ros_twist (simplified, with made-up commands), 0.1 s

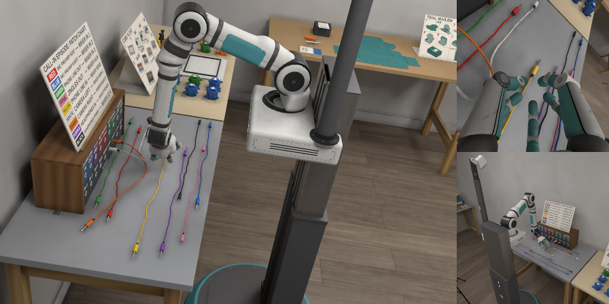R 459 -115 79, 1 -71 -70, -95 21 -22, 39, tips 0 -28 147, 26 -8 147, 16 22 147, -16 22 146, -27 -9 146. Camera 221 1493 1169, 0 -84 -55, -99 -8 13

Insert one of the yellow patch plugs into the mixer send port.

twist: {linear: {x: 0.003, y: -0.063, z: -0.010}, angular: {x: 0.00, y: 0.00, z: 0.00}}
gripper: {position: 0.039}
thumb: {thumb_x: 0.000, thumb_y: 0.000, thumb_z: 0.000}
index: {index_x: 0.000, index_y: 0.000, index_z: 0.000}
middle: {middle_x: 0.000, middle_y: 0.000, middle_z: 0.000}
ring: {ring_x: 0.000, ring_y: 0.000, ring_z: 0.000}
little: {little_x: 0.000, little_y: 0.000, little_z: 0.000}
